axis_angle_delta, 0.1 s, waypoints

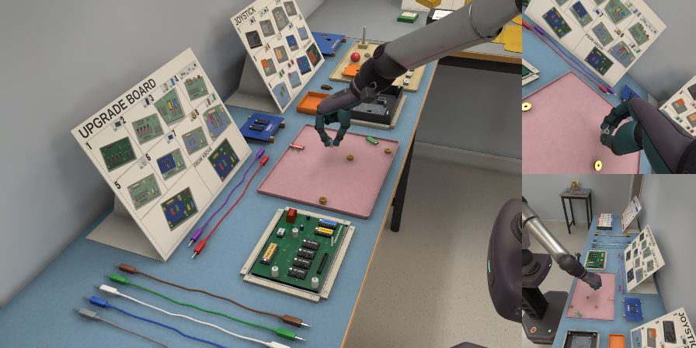R 531 -141 74, 0 0 -100, 100 5 0, 3, tips 15 36 125, 24 55 125, 7 53 126, -10 42 56, -22 42 51. Base. Camera 276 859 693, 33 -75 -57, -92 -39 -3

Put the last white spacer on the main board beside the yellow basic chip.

position: -3.3 10.5 2.0; rotation: -0.01 0.02 1.00 3.0; gripper: 0.0; thumb: 0.0 0.8 -0.3; index: -0.1 -0.4 -0.2; middle: -0.1 -0.4 -0.2; ring: 0.1 -0.1 0.1; little: 0.0 0.0 0.0
base: 0.0 0.0 0.0
